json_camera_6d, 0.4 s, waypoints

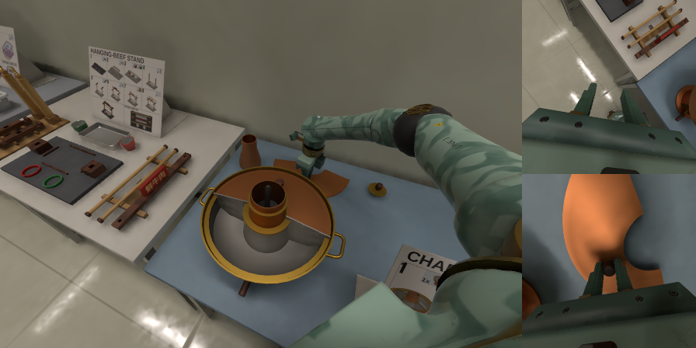R 165 10 801, 0 69 73, 61 -58 54, 21. L -475 137 286, -14 27 95, 95 -23 21, 44. Base. Head -28 47. Camera 626, 0 -68 -73
{"right": {"position": [0.165, 0.010, 0.801], "rotation": [-0.791, -0.445, 0.420, 0.612, -0.576, 0.543], "gripper": 0.021}, "left": {"position": [-0.475, 0.137, 0.286], "rotation": [-0.271, -0.935, 0.230, 0.952, -0.225, 0.207], "gripper": 0.044}, "base": [0.000, 0.000, 0.000], "head": [-0.489, 0.820]}

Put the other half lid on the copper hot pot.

{"right": {"position": [0.166, 0.000, 0.791], "rotation": [-0.791, -0.445, 0.420, 0.612, -0.576, 0.542], "gripper": 0.000}, "left": {"position": [-0.475, 0.137, 0.286], "rotation": [-0.271, -0.935, 0.230, 0.952, -0.225, 0.207], "gripper": 0.044}, "base": [0.000, 0.000, 0.000], "head": [-0.488, 0.819]}
